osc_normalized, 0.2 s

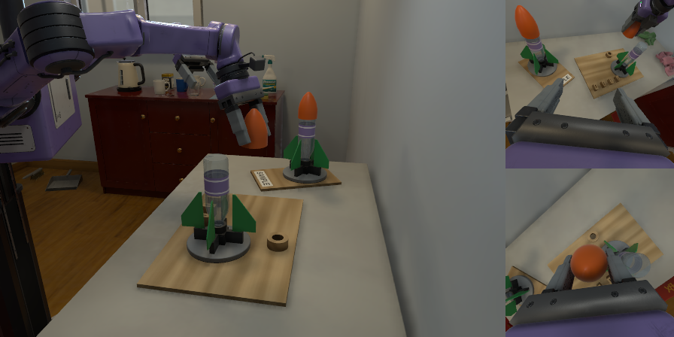R 588 -307 251, 27 -32 -91, -78 -63 -1, 58. L 516 82 310, 41 -68 -61, -81 -58 10, 94. Base. Camera 437 -1103 486, 17 92 -36, 98 -18 0

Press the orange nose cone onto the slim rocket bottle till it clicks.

[-0.193, -0.078, 0.047, -0.007, -0.001, 0.211, -0.02, 0.000, 0.000, 0.000, 0.000, 0.000, 0.000, -1.00, 0.000, 0.000, 0.000]
